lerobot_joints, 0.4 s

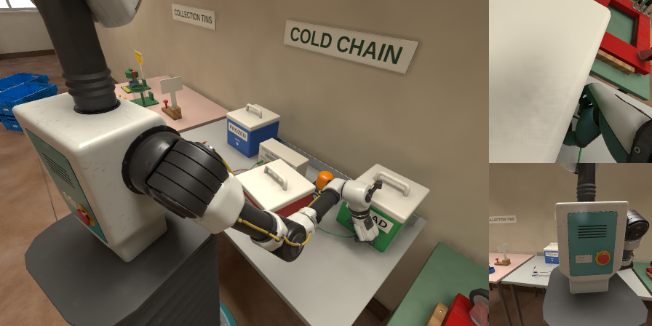R joints 30 19 60 -3 -82 104, 534 -456 50, 33 26 -91, -25 -91 -34, 19, tips 16 22 107, 17 69 108, 6 43 68, -10 40 59, -22 40 54. Torso joints 447. Base. Camera -183 -416 771, 67 44 -60, 57 -82 4
{"j1.pos": 30.0, "j2.pos": 18.9, "j3.pos": 60.2, "j4.pos": -2.5, "j5.pos": -81.8, "j6.pos": 104.0, "grip.pos": 20, "thumb_x.pos": 16.5, "thumb_y.pos": 22.2, "thumb_z.pos": 106.6, "index_x.pos": 17.2, "index_y.pos": 68.6, "index_z.pos": 107.5, "middle_x.pos": 6.3, "middle_y.pos": 43.5, "middle_z.pos": 68.0, "ring_x.pos": -10.2, "ring_y.pos": 40.4, "ring_z.pos": 59.1, "little_x.pos": -21.8, "little_y.pos": 40.1, "little_z.pos": 53.6, "t1.pos": 446.5, "forward.pos": 0.0, "left.pos": 0.0, "turn_left.pos": 0.0}

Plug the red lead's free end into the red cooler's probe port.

{"j1.pos": 22.0, "j2.pos": 21.0, "j3.pos": 76.2, "j4.pos": 0.4, "j5.pos": -90.4, "j6.pos": 105.5, "grip.pos": 15, "thumb_x.pos": 17.3, "thumb_y.pos": 26.4, "thumb_z.pos": 106.5, "index_x.pos": 17.1, "index_y.pos": 68.3, "index_z.pos": 107.5, "middle_x.pos": 6.3, "middle_y.pos": 43.5, "middle_z.pos": 73.0, "ring_x.pos": -10.2, "ring_y.pos": 40.3, "ring_z.pos": 64.9, "little_x.pos": -21.4, "little_y.pos": 39.5, "little_z.pos": 58.7, "t1.pos": 446.6, "forward.pos": 0.1, "left.pos": 0.0, "turn_left.pos": 0.0}
